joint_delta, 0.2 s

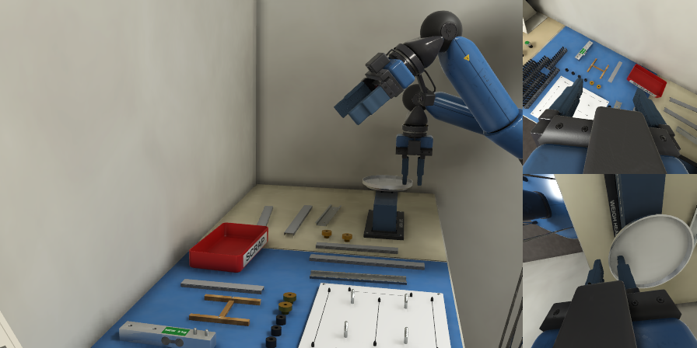R joints -12 -3 111 0 -108 -84, 403 -149 117, 0 0 -100, 100 10 0, 28. L joints 26 2 140 0 -93 0, 479 409 362, 68 33 -66, 43 -90 0, 94. Torso joints 830. Base. Camera 268 1574 497, 31 -93 -21, -95 -31 0

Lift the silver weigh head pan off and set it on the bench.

R500500499500500495472
